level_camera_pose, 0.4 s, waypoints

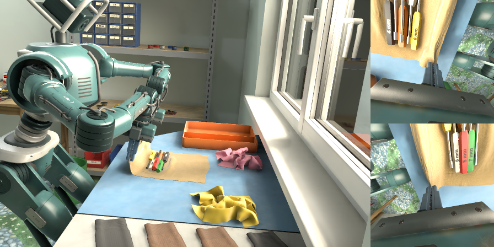R -153 442 1111, -21 98 2, 97 21 -7, 2. L -135 443 1322, -20 98 2, -98 -20 7, 2. Base. Camera 1242, 2 28 96, 100 -6 0
R462611528479598502597521493002 L466611581480598502402480507002 B500500500

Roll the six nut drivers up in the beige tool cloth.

R469608527467594504594533493001 L473608580467594502406467507002
